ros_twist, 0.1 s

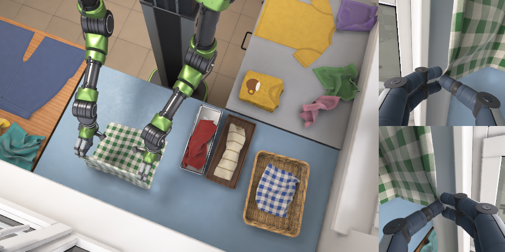R 613 -146 185, 90 0 -45, 45 0 90, 0, tips 0 -6 142, 12 6 144, -12 6 144. L 613 147 185, 90 0 -45, -45 0 -90, 0, tips 0 5 142, 12 -8 144, -12 -7 144. Base. Camera 571 332 1268, -22 -7 -97, -35 94 1

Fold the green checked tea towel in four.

right_twist: {linear: {x: -0.061, y: 0.002, z: -0.055}, angular: {x: 0.00, y: 0.34, z: 0.00}}
right_gripper: {position: 0.000}
right_thumb: {thumb_x: 0.000, thumb_y: 0.000, thumb_z: 0.000}
right_index: {index_x: 0.000, index_y: 0.000, index_z: 0.000}
right_middle: {middle_x: 0.000, middle_y: 0.000, middle_z: 0.000}
left_twist: {linear: {x: -0.063, y: 0.001, z: -0.060}, angular: {x: -0.02, y: 0.34, z: 0.00}}
left_gripper: {position: 0.000}
left_thumb: {thumb_x: 0.000, thumb_y: 0.000, thumb_z: 0.000}
left_index: {index_x: 0.000, index_y: 0.000, index_z: 0.000}
left_middle: {middle_x: 0.000, middle_y: 0.000, middle_z: 0.000}
cmd_vel: {linear: {x: 0.000, y: 0.000}, angular: {z: 0.00}}
